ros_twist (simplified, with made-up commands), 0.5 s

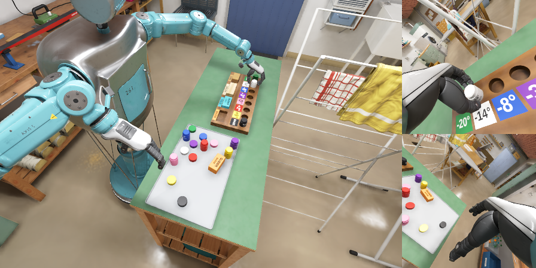R 369 -330 308, 0 0 -100, 100 0 0, 96, tips 15 -12 123, 21 106 124, 4 106 125. L 617 497 53, 2 0 -100, -98 -20 -1, 42, tips 15 -18 124, 24 -75 125, 6 -75 125. Base. Camera 602 -576 797, -17 60 -78, 95 32 4

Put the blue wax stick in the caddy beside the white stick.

right_twist: {linear: {x: 0.000, y: 0.000, z: 0.000}, angular: {x: 0.00, y: 0.00, z: 0.00}}
right_gripper: {position: 0.096}
right_thumb: {thumb_x: 0.000, thumb_y: 0.000, thumb_z: 0.000}
right_index: {index_x: 0.000, index_y: 0.000, index_z: 0.000}
right_middle: {middle_x: 0.000, middle_y: 0.000, middle_z: 0.000}
left_twist: {linear: {x: -0.043, y: -0.093, z: 0.110}, angular: {x: 0.00, y: 0.00, z: -0.06}}
left_gripper: {position: 0.045}
left_thumb: {thumb_x: 0.000, thumb_y: 0.000, thumb_z: 0.000}
left_index: {index_x: 0.000, index_y: 0.000, index_z: 0.000}
left_middle: {middle_x: 0.000, middle_y: 0.000, middle_z: 0.000}
cmd_vel: {linear: {x: 0.000, y: 0.000}, angular: {z: 0.000}}
